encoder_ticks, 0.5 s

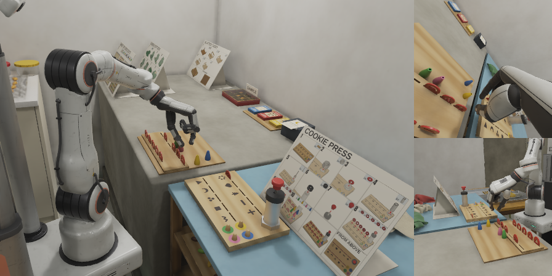R joints -37 -3 117 -75 78 52, 522 127 937, -1 -36 -93, 93 -34 13, 6, tips 21 47 177, 23 86 178, 9 62 106, -14 57 94, -30 55 84. Torso joints 356. Base. Camera -196 -792 1520, 60 67 -44, 76 -65 6
1633,2015,3377,1197,2930,2641,6,21,47,177,23,86,178,9,62,106,-14,57,94,-30,55,84,356,0,0,2048

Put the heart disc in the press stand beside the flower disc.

1482,2106,3285,1192,3067,2677,6,21,46,177,22,86,178,9,62,106,-14,57,93,-30,55,84,356,0,0,2048
